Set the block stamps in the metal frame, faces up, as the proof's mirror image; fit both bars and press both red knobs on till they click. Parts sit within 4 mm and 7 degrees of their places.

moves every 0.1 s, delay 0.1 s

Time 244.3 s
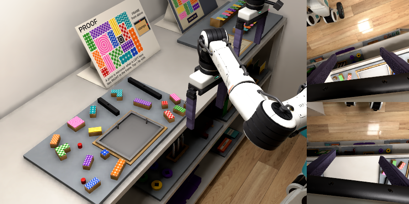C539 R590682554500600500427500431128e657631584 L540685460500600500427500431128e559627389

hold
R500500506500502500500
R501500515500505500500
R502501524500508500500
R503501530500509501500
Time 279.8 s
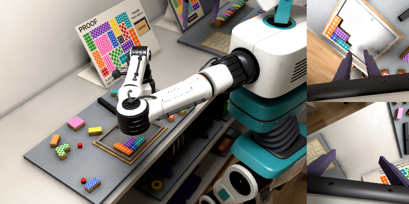C539 R550682607499600501407499463128e624633613 L492724498501599487486513598034e486657431

L521500525503530499500e491518523
L520501525504530499500
L520501525504530499500
L521501525503531498500
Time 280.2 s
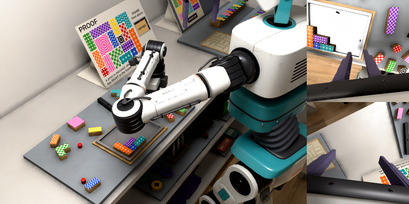C539 R550682608499600501407499463128e624633613 L501725510497600493533508594034e482666442

L520502525503531498500
L518505523503530498500
L517508519502529498500
L512509515502527498500
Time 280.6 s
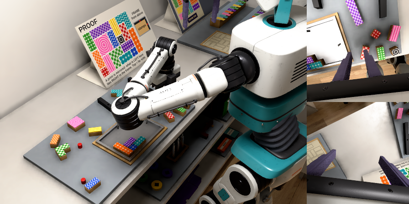C539 R550682608499600501407499463128e624633613 L510726520498600498573503569034e481674454

L509508511502522497500
L505505506501513498500
hold
hold
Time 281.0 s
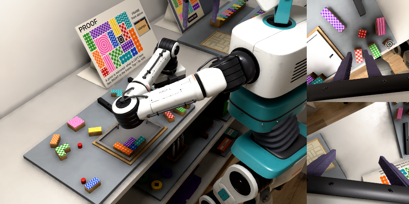C539 R550682607499600501407499463128e624633613 L513729524500600499589500546034e481677458

hold
L500508500501500500500
L501516500501501500500
L501518499
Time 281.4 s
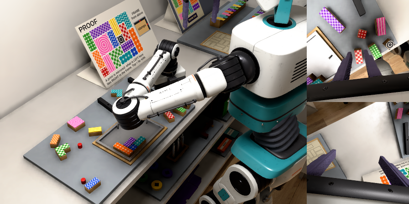C539 R550682608499600501407499463128e624633613 L513732524500600500589500546034e481677457

L500515500
L500509500
L500503500
hold
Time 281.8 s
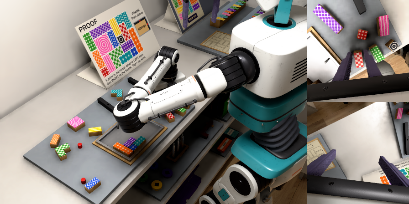C539 R550682608499600501407499463128e624633613 L514737524500600500589500545034e482679456

L500500500500500500478
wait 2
L500501500
hold
L500500500
hold
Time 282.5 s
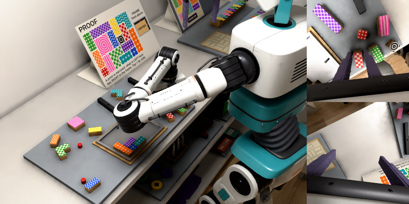C539 R550682608499600501407499463128e624633613 L514737524500600500589500546034e482679456

hold
hold
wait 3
L500486500
L499473499
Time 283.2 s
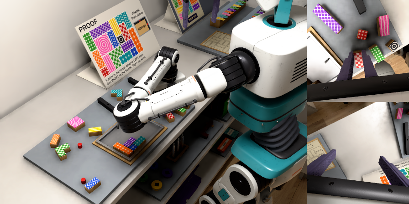C539 R550682608499600501407499463128e624633613 L514737524500600500589500546023e482679456

L492471494500497500500
L484475488499494500500
L475482480499492500500
L467489474500491500500
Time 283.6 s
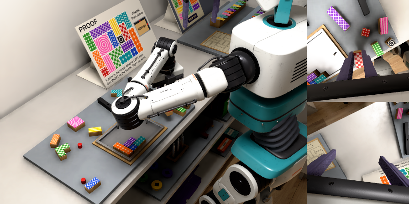C539 R550682608499600501407499463128e624633613 L510725521500600500587500550023e481673453

L463495471500491500500
L462498471500491500500
L462500471500490500500
L462500471499491501500
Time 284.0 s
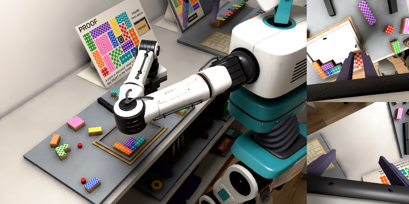C539 R550682607499600501407499463128e624633613 L494722509500600500579499561023e485660434

L463500471499491501500
L463501471500491500500
L466504473500491500500
L471508477500491501500
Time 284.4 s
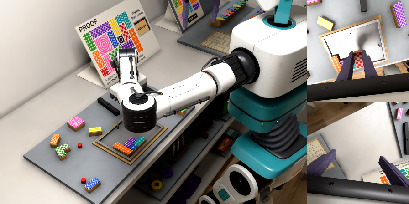C539 R550682608499600501407499463128e624633613 L477722496500600500569500572023e491647423

L477511482500491501500
L484511487500493501500
L492507494499496501500
hold
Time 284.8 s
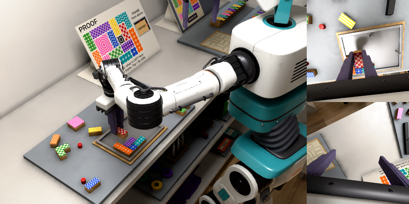C539 R550682608499600501407499463128e624633613 L466727488500600500559500580023e494642420

L500500500500500500500
hold
hold
L500504500
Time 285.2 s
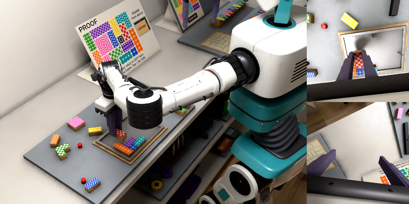C539 R550682608499600501407499463128e624633613 L466727488500600500558500581023e494642420

L499509499
L499513499
L500515500
L501513500
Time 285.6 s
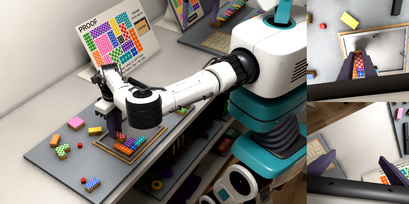C539 R550682607499600501407499463128e624633613 L465731487500600500559500581023e494643421

L502509499
L502506498
L501503499500500499510
L500501499500500499506
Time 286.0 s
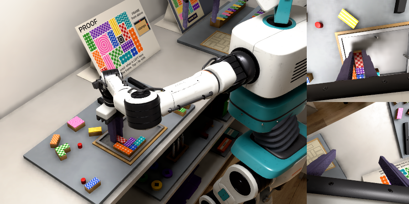C539 R550682607499600501407499463128e624633613 L466736487500600500558500581023e493644421

hold
hold
hold
hold
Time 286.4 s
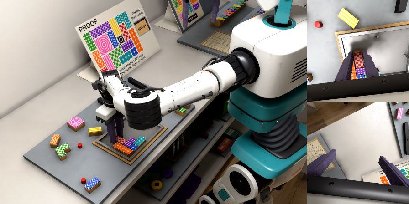C539 R550682607499600501407499463128e624633613 L466736487500600500558500581029e493644421

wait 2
L500490500
L500479502500500500530
L500476512500497501500
L500479524500492500500
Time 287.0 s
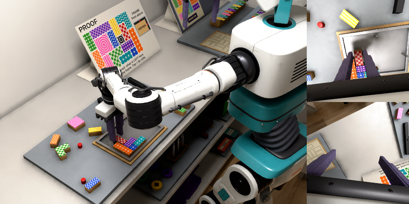C539 R550682607499600501407499463128e624633613 L466731487500600500558500581029e494643420

L499486538500489500500
L498492549500488500500
L498497554500487500500e476545547
L498499554500487500500
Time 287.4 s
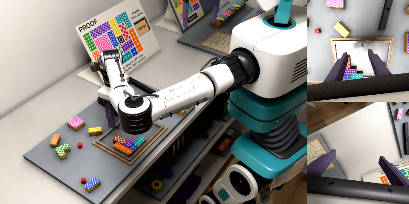C539 R550682607499600501407499463128e624633613 L466724503500600500546500589059e486657431

L498499554500488500500
L498501554500487500500
L498501554500487501500
L499501553500488501500
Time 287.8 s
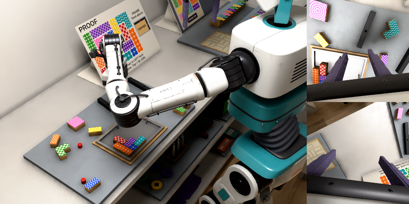C539 R550682607499600501407499463128e624633613 L465724527501600500526500596059e480671455

L499503549501488501500
L498507543501488501500
L498511533501489501500
L499513524501490501500
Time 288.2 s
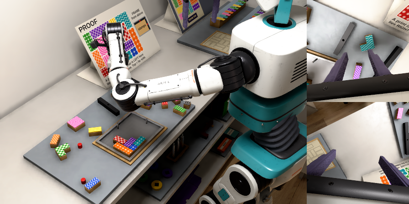C539 R550682608499600501407499463128e624633613 L465725549501600499508500600059e480675478

L499508512
hold
L499500500500500500500
hold
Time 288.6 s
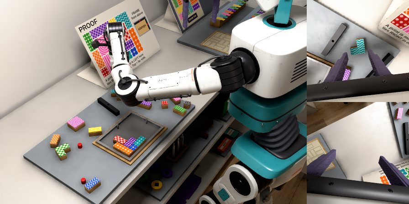C539 R550682608499600501407499463128e624633613 L465729555500600500499500600059e481677484

hold
L500509500
L500517501501499500500
L500519501
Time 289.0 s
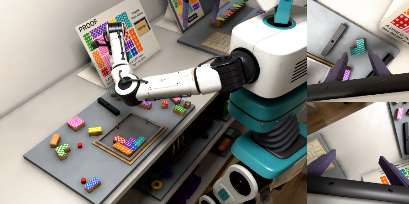C539 R550682607499600501407499463128e624633613 L465730556500600500498500600059e482677484

L500516500
L500509500
L501503500
hold
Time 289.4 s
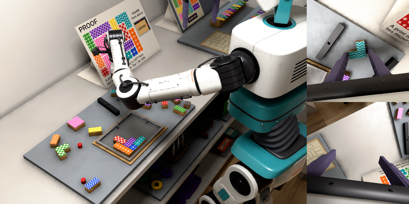C539 R550682608499600501407499463128e624633613 L465737556500600500498500600059e482680483

L500500500500500500478
hold
L500501500
hold
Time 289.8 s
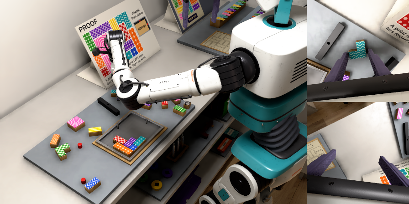C539 R550682608499600501407499463128e624633613 L465737556500600500498500600052e482680483

hold
hold
L500487500500500500490
L500475499500499500500
L499473494500490500500
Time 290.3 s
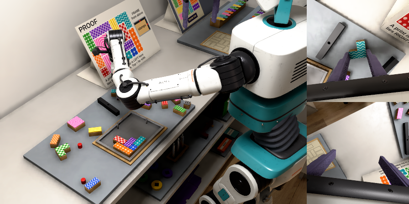C539 R550682608499600501407499463128e624633613 L465735556500600500498500600048e482679483

L499478488500481500500
L498482481500475500500e494490483
L498486474499471499500e493486476
L497491470500469499500
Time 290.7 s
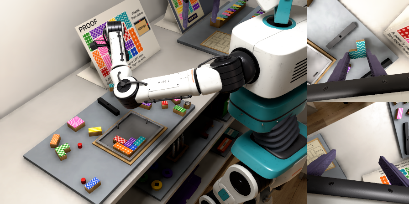C539 R550682608499600501407499463128e624633613 L464725551499600501472499596048e480675479

L497495469500469500500
L498499468499470499500
L498500467499470499500
L497500467500470500500
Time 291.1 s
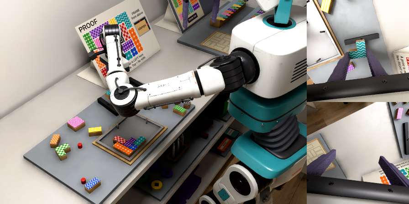C539 R550682607499600501407499463128e624633613 L463722537500600501431499573048e479673465

L497500468500470500500
L498500468500470499500
L498500467500469499500
L497500468500469499500
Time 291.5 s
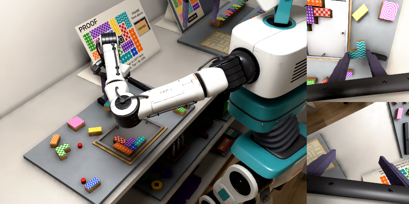C539 R550682608499600501407499463128e624633613 L462722522499600501406499533048e480670451

L497500468499470499500
L498500467499470500500
L498500467500470500500
L497501468500470500500
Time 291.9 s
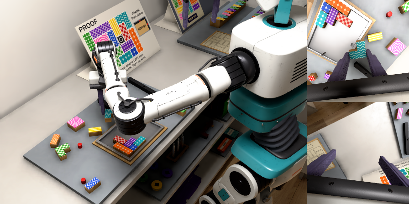C539 R550682608499600501407499463128e624633613 L460722508500600500401500486048e484663437

L497503469500470499500
L498507472500470499500
L498509476500470500500
L499510481500473500500
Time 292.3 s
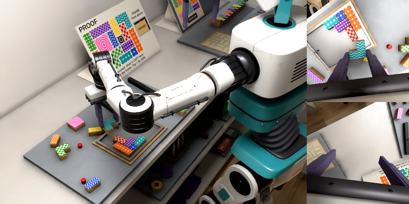C539 R550682608499600501407499463128e624633613 L459724494500600500418500443048e489650425

L499509487500478500500
L499505494500487500500
L500501498
hold
